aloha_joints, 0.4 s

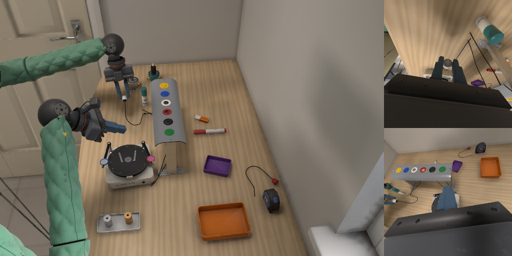R joints 16 25 -58 138 -23 -100 60, 537 -35 282, 81 -8 -58, -10 -100 -1, 0. L joints 12 34 -16 106 57 -98 96, 658 304 119, -3 -35 -94, 94 -33 9, 21. Torso joints 924. Base. Camera 341 -825 1078, 35 61 -71, 88 -48 1
[0.202, 0.598, -0.273, 1.842, 0.989, -1.711, 1.668, 0.19, 0.275, 0.441, -1.005, 2.411, -0.404, -1.749, 1.041, 0.00, 0.924, 0.000, 0.000, 0.000]

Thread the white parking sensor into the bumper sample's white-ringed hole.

[0.284, 0.671, -0.328, 2.011, 0.900, -1.755, 1.594, 0.00, 0.275, 0.441, -1.005, 2.412, -0.404, -1.749, 1.041, 0.00, 0.924, 0.000, 0.000, 0.000]
